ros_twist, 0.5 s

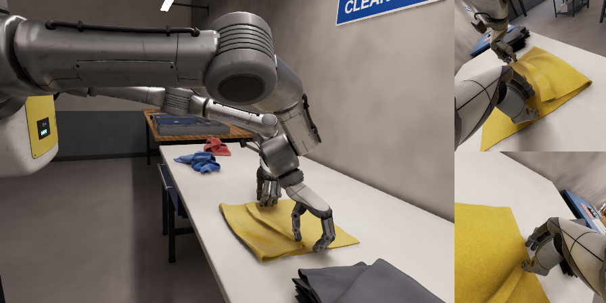R 720 -227 850, -8 0 -100, 63 -78 -5, 32, tips 15 26 134, 25 75 136, 7 74 136, -11 75 131. L 714 26 851, -17 0 -98, 9 100 -2, 31, tips 15 -27 134, 24 -75 135, 7 -74 135, -11 -75 131. Base. Camera 309 -734 1227, 33 91 -24, 94 -33 3

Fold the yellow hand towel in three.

right_twist: {linear: {x: 0.043, y: 0.000, z: 0.000}, angular: {x: 0.01, y: -0.10, z: 0.07}}
right_gripper: {position: 0.032}
right_thumb: {thumb_x: 0.000, thumb_y: 0.000, thumb_z: 0.000}
right_index: {index_x: 0.000, index_y: 0.000, index_z: 0.000}
right_middle: {middle_x: 0.000, middle_y: 0.000, middle_z: 0.000}
right_ring: {ring_x: 0.000, ring_y: 0.000, ring_z: 0.000}
left_twist: {linear: {x: 0.043, y: 0.011, z: 0.002}, angular: {x: 0.02, y: -0.04, z: 0.08}}
left_gripper: {position: 0.032}
left_thumb: {thumb_x: 0.000, thumb_y: 0.000, thumb_z: 0.000}
left_index: {index_x: 0.000, index_y: 0.000, index_z: 0.000}
left_middle: {middle_x: 0.000, middle_y: 0.000, middle_z: 0.000}
left_ring: {ring_x: 0.000, ring_y: 0.000, ring_z: 0.000}
cmd_vel: {linear: {x: 0.000, y: 0.000}, angular: {z: 0.000}}
